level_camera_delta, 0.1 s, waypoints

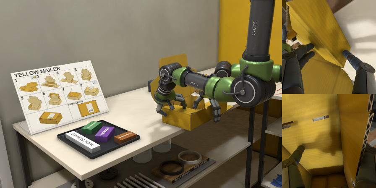R 289 492 1279, -11 99 -9, 62 0 -79, 124, tips 0 -74 143, 12 66 146, -12 68 147. L 129 434 1214, 37 75 55, -90 44 1, 75, tips 0 46 146, 12 -47 147, -12 -45 147. Base. Camera 1306, -1 28 96, 100 5 0

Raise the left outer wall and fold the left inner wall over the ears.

R501510498496500497485t500505502i500499501m500499500 L504504498490493495503t500503500i500499500m500499499 B501500500
